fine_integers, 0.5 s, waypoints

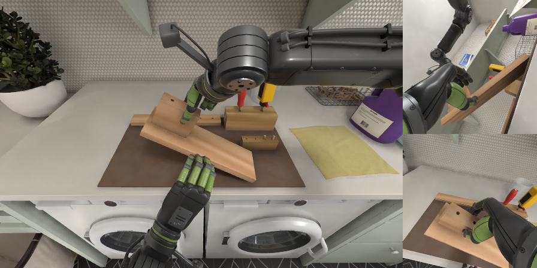R 457 37 197, 6 47 -88, 99 -13 -1, 30, tips 15 24 124, 24 68 125, 7 69 125, -10 43 56, -22 42 51. L 359 4 102, 99 -14 -4, 5 60 -80, 38, tips 15 -20 124, 21 -73 125, 4 -73 125, -12 -74 122, -28 -76 109. Base. Head 0 41. Camera 106 0 437, 75 0 -66, 0 -100 0
45657,3711,19708,-20788,-18229,-5201,2974,1507,2375,12415,2425,6812,12504,664,6886,12522,-1005,4347,5568,-2225,4204,5105,35892,430,10182,-6475,15479,-8190,3771,1496,-2041,12403,2078,-7311,12530,430,-7314,12529,-1243,-7373,12183,-2766,-7562,10941,0,0,0,-9,7193

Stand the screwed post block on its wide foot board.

46250,8169,13820,-22425,-19682,-2399,1487,1899,6042,11000,2166,5046,11923,555,5111,11756,-1016,4366,5556,-2188,4214,5112,35897,461,10187,-6475,15474,-8194,3758,1468,-1974,12404,2070,-7327,12600,426,-7326,12530,-1240,-7392,12187,-2765,-7533,10933,-8,1,0,-36,7189
